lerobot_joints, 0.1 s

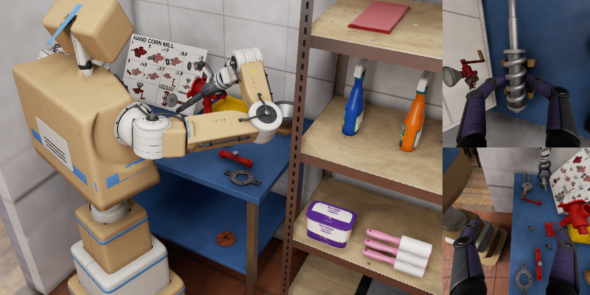R joints 83 30 -57 101 -75 25 151, 355 -29 336, -18 76 -63, 96 28 7, 126, tips 0 -74 146, 0 74 147. L joints 49 61 -46 44 -62 -3 76, 443 603 38, 37 -7 -92, -90 -27 -34, 31, tips 0 23 146, 0 -25 146. Torso joints 541. Base. Camera -499 -1128 1104, 54 61 -57, 74 -68 -2
{"right_j1.pos": 83.5, "right_j2.pos": 30.0, "right_j3.pos": -56.7, "right_j4.pos": 100.7, "right_j5.pos": -74.9, "right_j6.pos": 25.2, "right_j7.pos": 150.9, "right_grip.pos": 100, "right_thumb_x.pos": 0.0, "right_thumb_y.pos": -74.4, "right_thumb_z.pos": 146.1, "right_index_x.pos": 0.0, "right_index_y.pos": 73.6, "right_index_z.pos": 146.7, "left_j1.pos": 49.1, "left_j2.pos": 60.9, "left_j3.pos": -46.4, "left_j4.pos": 44.1, "left_j5.pos": -61.9, "left_j6.pos": -3.3, "left_j7.pos": 75.9, "left_grip.pos": 25, "left_thumb_x.pos": 0.0, "left_thumb_y.pos": 23.3, "left_thumb_z.pos": 145.7, "left_index_x.pos": 0.0, "left_index_y.pos": -24.7, "left_index_z.pos": 146.4, "t1.pos": 541.1, "forward.pos": 0.0, "left.pos": 0.0, "turn_left.pos": 0.0}

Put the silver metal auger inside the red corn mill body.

{"right_j1.pos": 83.4, "right_j2.pos": 30.0, "right_j3.pos": -56.7, "right_j4.pos": 100.7, "right_j5.pos": -74.9, "right_j6.pos": 25.2, "right_j7.pos": 150.9, "right_grip.pos": 100, "right_thumb_x.pos": 0.0, "right_thumb_y.pos": -74.4, "right_thumb_z.pos": 146.1, "right_index_x.pos": 0.0, "right_index_y.pos": 73.6, "right_index_z.pos": 146.8, "left_j1.pos": 49.0, "left_j2.pos": 61.2, "left_j3.pos": -46.2, "left_j4.pos": 44.7, "left_j5.pos": -62.1, "left_j6.pos": -3.4, "left_j7.pos": 76.3, "left_grip.pos": 13, "left_thumb_x.pos": 0.0, "left_thumb_y.pos": -4.5, "left_thumb_z.pos": 133.7, "left_index_x.pos": 0.0, "left_index_y.pos": 14.3, "left_index_z.pos": 126.6, "t1.pos": 541.2, "forward.pos": -0.2, "left.pos": 0.2, "turn_left.pos": 0.0}
